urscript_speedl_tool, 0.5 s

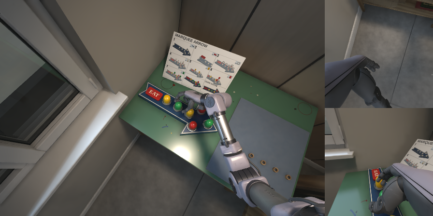R 96 766 311, -51 83 -25, -46 -2 89, 55, tips 15 12 124, 24 82 125, 5 82 125, -11 40 66, -27 38 59. L -158 1074 -440, 30 61 -74, 20 -79 -57, 96, tips 15 12 123, 26 -105 124, 5 -106 125, -16 -106 122, -40 -102 103. Base. Camera 1733, 0 93 36, 100 0 0

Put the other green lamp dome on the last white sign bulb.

speedl(in_tool([0.130, -0.101, -0.070, 0.03, -0.51, 0.03]), a=5) # right
rq_move(7) # right
set_thumb([0.000, -0.035, -0.001]) # right
set_index([0.003, 0.031, 0.000]) # right
set_middle([0.000, 0.035, 0.000]) # right
set_ring([0.000, 0.000, 0.000]) # right
set_little([0.000, 0.000, 0.000]) # right
speedl(in_tool([0.000, 0.000, 0.000, 0.00, 0.00, 0.00]), a=5) # left
rq_move(0) # left
set_thumb([0.000, 0.000, 0.000]) # left
set_index([0.000, 0.000, 0.000]) # left
set_middle([0.000, 0.000, 0.000]) # left
set_ring([0.000, 0.000, 0.000]) # left
set_little([0.000, 0.000, 0.000]) # left
set_base([0.000, 0.000, 0.000])
